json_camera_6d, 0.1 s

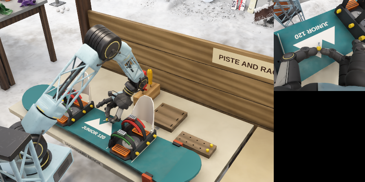R -157 151 1799, -59 78 22, -37 -51 78, 7, tips 0 -18 158, 30 109 169, 0 13 161, -30 114 166. Base. Camera 1239, -6 -81 -58
{"arm": {"position": [-0.157, 0.151, 1.799], "rotation": [-0.718, -0.371, -0.588, -0.375, -0.506, 0.777], "gripper": 0.007, "thumb": [0.000, -0.018, 0.158], "index": [0.030, 0.109, 0.169], "middle": [0.000, 0.013, 0.161], "ring": [-0.030, 0.114, 0.166]}, "base": [0.000, 0.000, 0.000]}

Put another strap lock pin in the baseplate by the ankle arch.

{"arm": {"position": [-0.156, 0.151, 1.798], "rotation": [-0.715, -0.369, -0.593, -0.383, -0.504, 0.774], "gripper": 0.000, "thumb": [0.000, -0.014, 0.157], "index": [0.030, 0.108, 0.169], "middle": [0.000, 0.008, 0.159], "ring": [-0.030, 0.114, 0.166]}, "base": [0.000, 0.000, 0.000]}
